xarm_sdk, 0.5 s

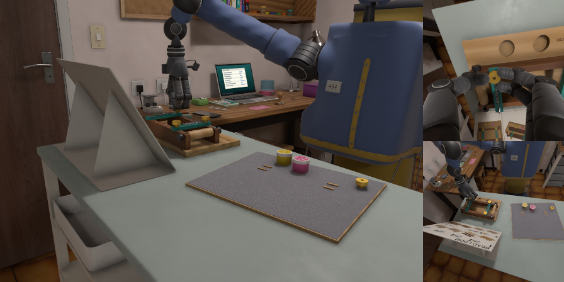R 632 -363 90, 0 0 -100, 26 97 0, 13, tips 0 -19 158, 15 16 160, -15 17 161. Base. Camera 1281 591 319, -62 -73 -29, -76 64 0
arm.set_servo_cartesian([631.9, -363.0, 89.5, -179.9, 0.1, 165.2])
arm.set_gripper_position(73)
arm.move_thumb(0.0, -19.1, 158.2)
arm.move_index(15.2, 15.7, 160.4)
arm.move_middle(-15.2, 17.2, 160.6)
base.move(0.0, 0.0, 0.0)

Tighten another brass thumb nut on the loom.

arm.set_servo_cartesian([631.7, -361.1, 88.9, -180.3, 0.2, 110.3])
arm.set_gripper_position(0)
arm.move_thumb(0.0, -12.3, 154.9)
arm.move_index(15.2, 9.6, 157.4)
arm.move_middle(-15.2, 10.2, 157.4)
